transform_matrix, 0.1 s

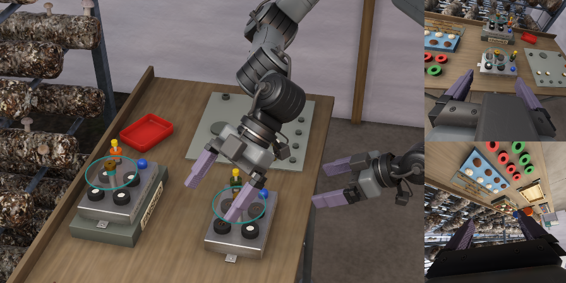R 554 105 349, 69 20 -69, -37 92 -10, 94. L 277 11 208, 66 -56 -50, -64 -77 0, 94. Base. Camera 798 893 1111, -24 -75 -61, -94 33 -5
right matrix: -0.619 -0.369 0.693 0.554 -0.323 0.924 0.204 0.105 -0.716 -0.098 -0.692 0.349; gripper: 0.094
left matrix: 0.384 -0.642 0.664 0.277 -0.320 -0.767 -0.557 0.011 0.866 0.001 -0.500 0.208; gripper: 0.094
base: 0.000 0.000 0.000

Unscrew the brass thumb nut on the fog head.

right matrix: -0.616 -0.486 0.620 0.533 -0.362 0.874 0.325 0.108 -0.700 -0.024 -0.714 0.322
left matrix: 0.384 -0.642 0.663 0.277 -0.320 -0.767 -0.556 0.011 0.866 0.001 -0.500 0.208
